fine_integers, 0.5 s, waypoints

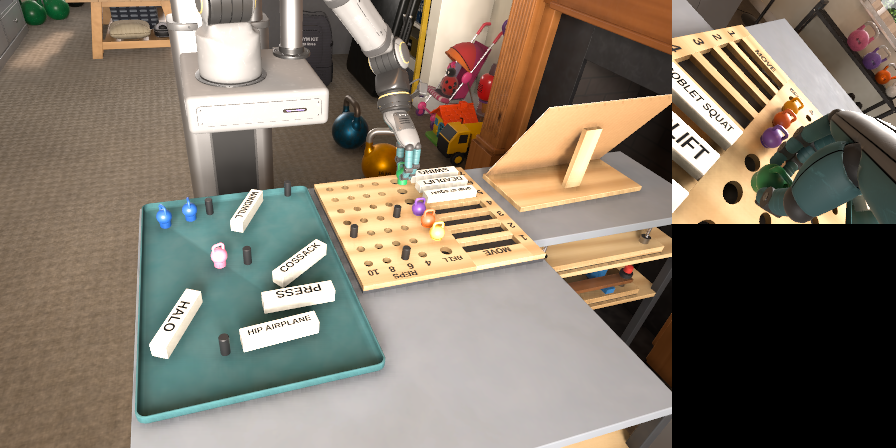R 349 292 72, 0 0 -100, 100 -1 1, 20, tips 13 22 104, 18 55 105, 3 55 105. Base. Camera 1096 -95 548, -76 26 -60, 29 96 5
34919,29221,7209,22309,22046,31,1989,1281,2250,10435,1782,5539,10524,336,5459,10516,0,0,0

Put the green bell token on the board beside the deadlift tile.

34265,29981,6007,22217,22252,-4,531,1312,2965,10287,1740,5157,10417,360,5212,10491,-7,4,2
